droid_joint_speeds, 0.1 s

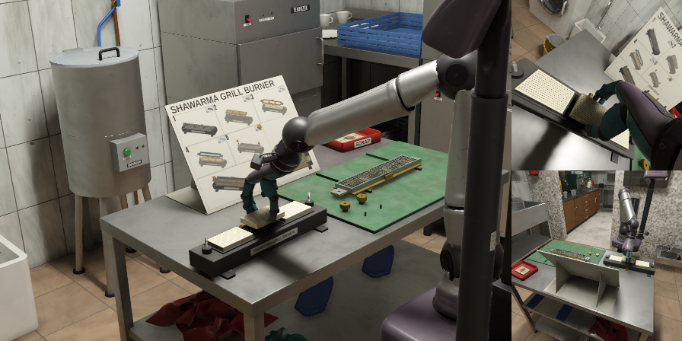R joints 23 13 50 106 -38 34 42, 519 161 81, 0 0 -100, 99 11 0, 51, tips 14 14 124, 24 80 125, 6 80 125, -10 43 56, -22 42 51. Torso joints 479. Base. Camera -673 1020 751, 76 -54 -36, -59 -80 -5

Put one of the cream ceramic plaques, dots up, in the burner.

[-0.04, 0.01, -0.02, 0.05, -0.06, -0.09, 0.05, 0.62, 0.000, 0.000, 0.000, 0.000, 0.000, 0.000, 0.000, 0.000, 0.000, 0.000, 0.000, 0.000, 0.000, 0.000, 0.000, 0.000, 0.000, 0.000, 0.00]
